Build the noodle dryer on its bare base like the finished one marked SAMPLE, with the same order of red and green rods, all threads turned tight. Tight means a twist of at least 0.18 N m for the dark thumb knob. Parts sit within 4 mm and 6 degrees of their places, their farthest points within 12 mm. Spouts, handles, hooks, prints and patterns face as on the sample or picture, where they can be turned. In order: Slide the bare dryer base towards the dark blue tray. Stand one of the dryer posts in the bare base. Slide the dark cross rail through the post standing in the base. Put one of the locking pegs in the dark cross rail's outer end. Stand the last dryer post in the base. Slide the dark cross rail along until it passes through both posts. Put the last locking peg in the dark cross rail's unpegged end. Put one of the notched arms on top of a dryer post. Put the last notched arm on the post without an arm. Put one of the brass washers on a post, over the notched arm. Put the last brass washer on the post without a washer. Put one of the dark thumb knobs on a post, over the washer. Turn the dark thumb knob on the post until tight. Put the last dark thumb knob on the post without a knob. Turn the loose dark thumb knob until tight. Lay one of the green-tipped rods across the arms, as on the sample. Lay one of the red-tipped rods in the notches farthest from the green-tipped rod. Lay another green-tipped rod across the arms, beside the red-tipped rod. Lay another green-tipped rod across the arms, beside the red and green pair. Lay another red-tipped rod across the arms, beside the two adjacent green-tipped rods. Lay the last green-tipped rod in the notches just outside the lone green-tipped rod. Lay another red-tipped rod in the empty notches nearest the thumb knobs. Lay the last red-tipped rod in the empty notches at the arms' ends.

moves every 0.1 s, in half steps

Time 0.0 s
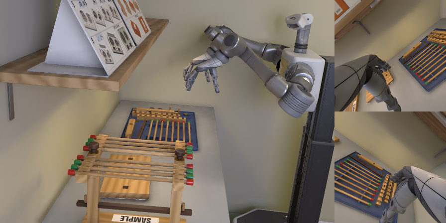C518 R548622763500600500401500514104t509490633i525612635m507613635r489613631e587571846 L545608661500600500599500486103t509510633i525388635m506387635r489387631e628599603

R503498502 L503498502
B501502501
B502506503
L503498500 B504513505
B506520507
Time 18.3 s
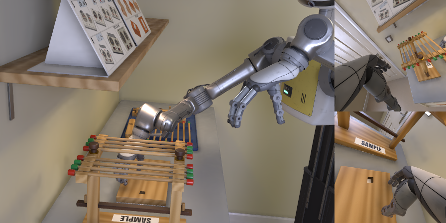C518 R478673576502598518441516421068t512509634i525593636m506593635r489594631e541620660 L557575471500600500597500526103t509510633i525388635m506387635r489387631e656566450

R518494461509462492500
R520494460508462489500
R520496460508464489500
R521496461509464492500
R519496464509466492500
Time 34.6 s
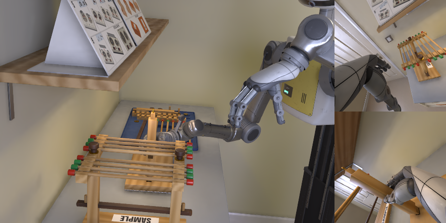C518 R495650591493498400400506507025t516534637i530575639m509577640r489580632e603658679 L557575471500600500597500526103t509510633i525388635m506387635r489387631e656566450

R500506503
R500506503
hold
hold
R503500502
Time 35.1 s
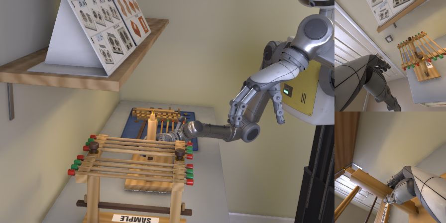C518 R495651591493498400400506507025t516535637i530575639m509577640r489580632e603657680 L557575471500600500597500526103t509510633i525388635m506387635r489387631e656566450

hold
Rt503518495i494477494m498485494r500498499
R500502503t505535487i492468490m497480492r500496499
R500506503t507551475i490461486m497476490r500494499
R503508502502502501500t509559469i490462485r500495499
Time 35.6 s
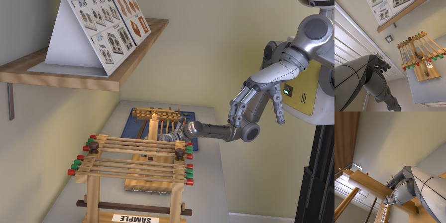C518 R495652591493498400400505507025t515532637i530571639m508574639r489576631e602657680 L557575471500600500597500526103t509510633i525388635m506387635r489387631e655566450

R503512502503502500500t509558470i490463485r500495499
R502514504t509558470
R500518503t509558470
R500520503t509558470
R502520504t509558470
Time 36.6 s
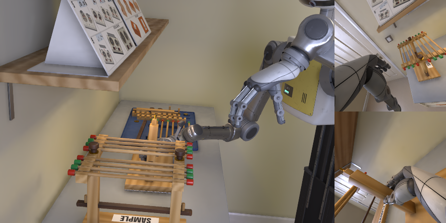C518 R495656591492498400400505507025t515532637i530572639m508574639r489576631e601657682 L557575471500600500597500526103t509510633i525388635m506387635r489387631e655566450

R502520504t509558470
R503518502t509558470i490460483m498476490r500495499
R503518502t509558470
Rt509557470
Rt509557470
Rt509557470r500495499
R505512504t509557470
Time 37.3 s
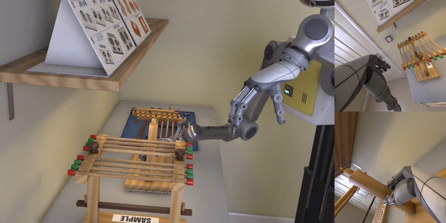C518 R495656591492498400400504508025t515532637i529572639m508574639r489576631e600656683 L557575471500600500597500526103t509510633i525388635m506387635r489387631e655566450

R505504504t509557470
R502500504t509557470
R504496505t509557470
R505496504t509558470
Rt509557470
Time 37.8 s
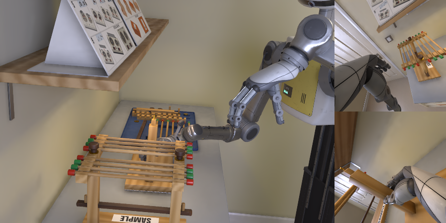C518 R495656591492499400400505507025t515532637i528572639m508574639r489576631e602657681 L557575471500600500597500526103t509510633i525388635m506387635r489387631e655566450

R505496504t509557470
Rt509557470
Rt509557470r500494499
Rt509557470
Rt509557470
Rt509557470
R503494502t509557470
Rt508557470
Rt508558470
Rt508558470
Rt508558470
Rt508558470
Rt508558470
R503496502500500500500t508558470
Rt508558470
Rt508557470
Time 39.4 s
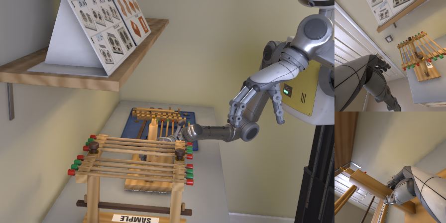C518 R495656591493499400400505507025t515532637i528572639m508574639r488576631e602657681 L557575471500600500597500526103t509510633i525388635m506387635r489387631e656566450

Rt508557470
R503498502t506550478i493466487m499481492
Rt502523494i497485496m499491497r500498500
Rt500499500i500501500m499500500r500501500
Rm500501500
Rr500501500
Rt500500499i499500500m500500499
Rt500498499i499501499m500501499r500502500
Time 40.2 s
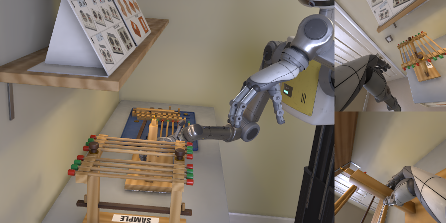C518 R495656591493499400400505507030t515530637i528575639m508577639r488578632e602657681 L557575471500600500597500526103t509510633i525388635m506387635r489387631e656566450

Rt500496498i498503498m499503498r500506500
Ri498502497m499503497r500509500
R500498503t500497498i498501497m499504498r500510500
Rt500497499i499501499m500505499r500510500
Rt499495499i499504499m500507499r500510500
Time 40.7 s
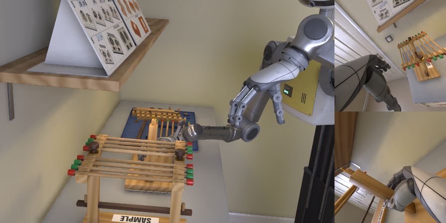C518 R495656591492499400400505507038t514525635i525577636m507582636r488590632e602657681 L557575471500600500597500526103t509510633i525388635m506387635r489387631e655566450

Rt499495500i500504500r500508500
Ri500503500m500502500r500503500
R502498504m500499500
R503496520m500498500r500498500
R506496539m500497500r500497500
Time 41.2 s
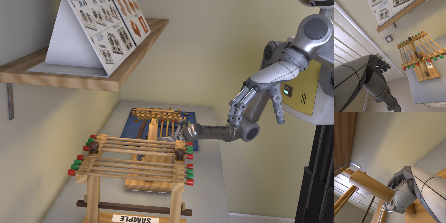C518 R495656591493499400400505507046t514521635i525581636m507586635r488597632e602657682 L557575471500600500597500526103t509510633i525388635m506387635r489387631e655566450

R507498552m500497500
R507498552m500497500r500497500
R504498535m500498500r500497500
Rr500497500
R502498504m500499500r500497500
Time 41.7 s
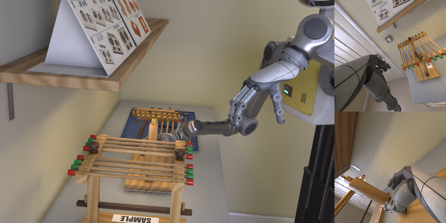C518 R496655602492499400400505508045t514520635i525581636m507581635r488592632e603654692 L557575471500600500597500526103t509510633i525388635m506387635r489387631e656566450

Rr500497500
hold
Rt500498500i500503501m500497499r500498500
R500498503t498490501i497513502m499483489r500490498
Rt497479501i495523501m499473472r499466481
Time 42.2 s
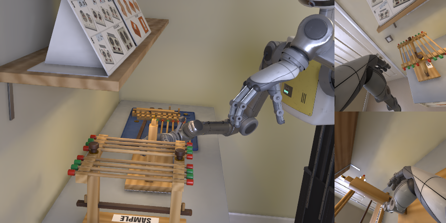C518 R496655602492499400400505507047t513517635i524586637m506574632r488586631e603654693 L557575471500600500597500526103t509510633i525388635m506387635r489387631e655566450

Rt496474499i494525498m500472457r500458459
Rt497480497i494517496m501485460r501470448
Rm501494479r502489462
Ri498503499m501498493
Rm500500496r500500494
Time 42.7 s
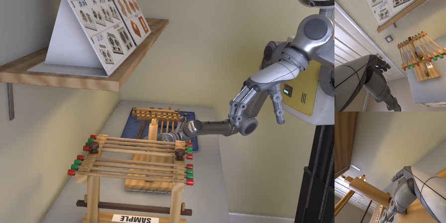C518 R496655602492499400400505507073t509490633i516612634m507546584r489543573e602654693 L557575471500600500597500526103t509510633i525388635m506387635r489387631e655566450

hold
hold
R499500522506500499500t501503501i500499501
R496502542514500498500t501507501i500496501
R493504564521500498500t502510501i500493501
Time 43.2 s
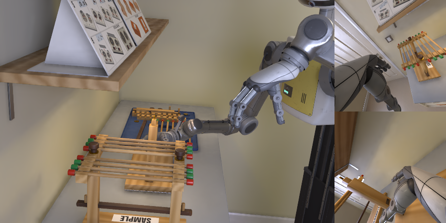C518 R495656604492502400400505508072t509491633i517611635m506547580r489543571e603653694 L557575471500600500597500526103t509510633i525388635m506387635r489387631e655566450

R491506580528500498500t502510500i500491501
R489510593533498499500t502509500i500490500
R487510602536498499500t502509500i500490500
R485510605537500497500t502510500i500490500
R486510604537500497500t502511500i500490500
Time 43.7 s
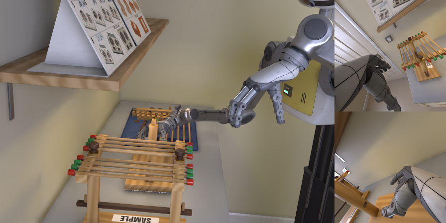C518 R492660630493533406401505509046t512509634i517594636m506547580r489543571e602645710 L557575471500600500597500526103t509510633i525388635m506387635r489387631e655566450

R487510602538498498500t502510500i500489500
R487508602538498498500t502510500i500489500
R484508603538500498500t501508500i499489500
R486510601537500497500t501507500i499489500
R486512601537498497500t501507500i500494500
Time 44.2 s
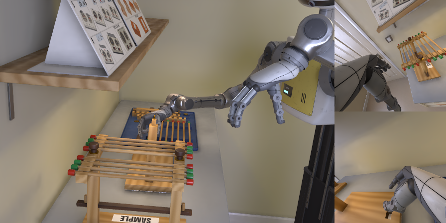C518 R488664657495563423401504510023t514523634i516577636m507547580r489543571e599632727 L557575471500600500597500526103t509510633i525388635m506387635r489387631e655566450

R487512599537498500500t501507500i500494500
R487510599538500498500t500508498i501487497m500500499r500500499
R487510599538500498500t500499500i500498500m500501500r501500500
R487512599538500498500t500500501i500502500
R488514598538498498500t500510498i501492498m500500499r500500499
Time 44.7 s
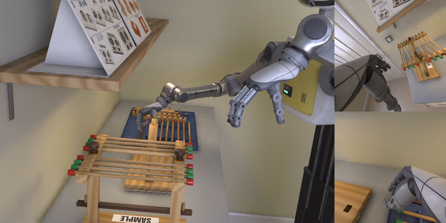C518 R484668685497585448400502510014t515529634i517570635m507547580r490543571e595619737 L557575471500600500597500526103t509510633i525388635m506387635r489387631e655566450

R488514598538498498500t500501500i499501500m500499500r499500500
R485512598538500498500
R487514599538500498500i499507501m500500501r500500501
R487514595537500497500
R489512589534500498500
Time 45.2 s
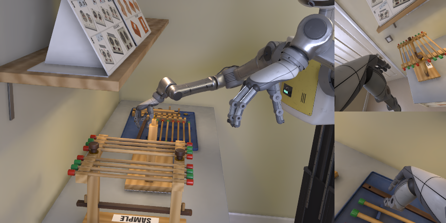C518 R480673712499598479400501509013t515530634i516571635m507547580r489543571e592611740 L557575471500600500597500526103t509510633i525388635m506387635r489387631e655566450

R489510579533500499500
R493508564527500500500
R495506548520500500500
R498502526
hold
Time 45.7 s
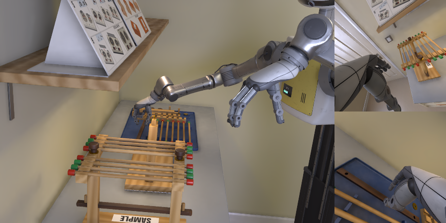C518 R478676728500600499400500509013t515530634i516571635m507547580r489543571e589608741 L557575471500600500597500526103t509510633i525388635m506387635r489387631e656566450

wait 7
R501498498
hold
hold
hold
R503514500
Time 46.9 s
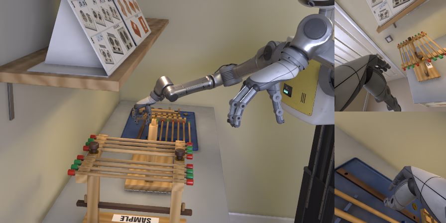C518 R478676728500600500400500509013t515530634i516571635m507547580r489543571e589609741 L557575471500600500597500526103t509510633i525388635m506387635r489387631e655566450

R503528500501498498500
R503534500
R500532500
R500528500
R502522501
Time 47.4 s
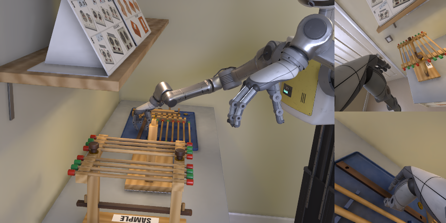C518 R477684728501600500400501508013t515530634i516571635m507547580r489543571e588613738 L557575471500600500597500526103t509510633i525388635m506387635r489387631e655566450

R503512500
R503504500
hold
Ri500500501
R503500500t500502500
Rt501505500i500497500
Ri501495500
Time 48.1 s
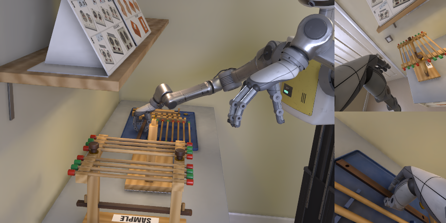C518 R478685728501600500400501508011t515532634i516571636m507547580r489543571e588614737 L557575471500600500597500526103t509510633i525388635m506387635r489387631e655566450

Rt501504500i501494500
R503500500500500500500t501503500i501494500
R504502501t500503501i500494500
Rt500501500i500496499
Rt500505498i501493497m500500498r500500498
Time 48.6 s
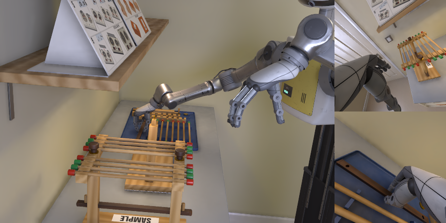C518 R478685728500600500400500508005t516535635i517566636m507547580r489543571e588614737 L557575471500600500597500526103t509510633i525388635m506387635r489387631e655566450

Rt501510496i502489496m500500496r500500497
Rt501512496i502489496r500500497
Rt501511497m500500497r500500497
Rt501511497m500500497r500500497
Rt501511497m500500497r500500497
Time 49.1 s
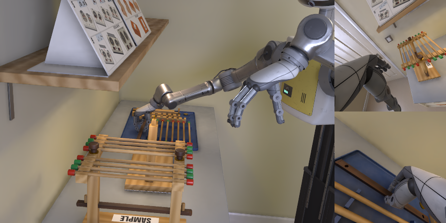C518 R478686728500600500400500508004t516536634i517565635m507547576r489543567e588614737 L557575471500600500597500526103t509510633i525388635m506387635r489387631e655566450

Rt501511497m500500497r500501497
Rt501511497m500500497r500501497
R503496500t501511497m500500497r500501497
R503482500t501511497m500500497r500501497
R501462498t501511497m500500497
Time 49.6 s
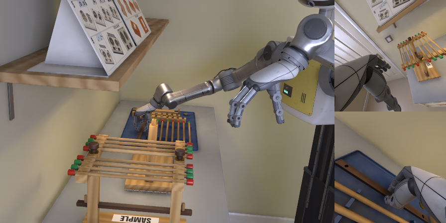C518 R478685728501600500400501508004t516536634i517565635m507547571r489545562e588614737 L557575471500600500597500526103t509510633i525388635m506387635r489387631e655566450

R504444488t501511497m500501497r500501499
R509438467t501511497r500502499
R516450437t501511497
R521468411500498500500t501511497
R521478397t501511497
